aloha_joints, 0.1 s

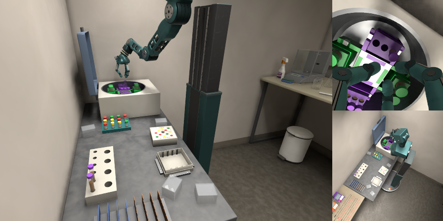R joints 77 43 62 38 -91 113, 265 -517 255, 0 -1 -100, -100 8 0, 28, tips 0 -22 152, 20 11 153, -19 11 152. Torso joints 820. Base. Camera 526 893 610, -37 -83 -42, -92 40 3
[1.348, 0.756, 1.086, 0.655, -1.583, 1.970, 0.19, 0.000, -0.022, 0.152, 0.020, 0.011, 0.153, -0.019, 0.011, 0.152, 0.820, 0.000, 0.000, 0.000]

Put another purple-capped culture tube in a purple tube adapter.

[1.286, 0.651, 1.364, 0.650, -1.696, 2.106, 0.19, 0.000, -0.022, 0.152, 0.020, 0.011, 0.153, -0.020, 0.011, 0.152, 0.820, 0.000, 0.000, 0.000]
